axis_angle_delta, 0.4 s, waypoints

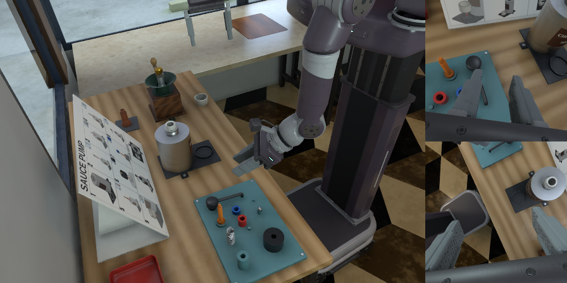R 419 -159 377, 9 36 -93, 93 -36 -5, 94. L 496 94 130, 61 -43 -66, -57 -82 1, 38. Base. Camera 809 615 743, -32 -69 -65, -87 48 -8

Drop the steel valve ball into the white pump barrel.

right position: 0.0 0.1 0.0; rotation: -0.80 0.57 -0.19 0.1
left position: -3.4 9.2 -5.6; rotation: 0.17 0.07 0.98 8.0
base: 0.0 0.0 0.0
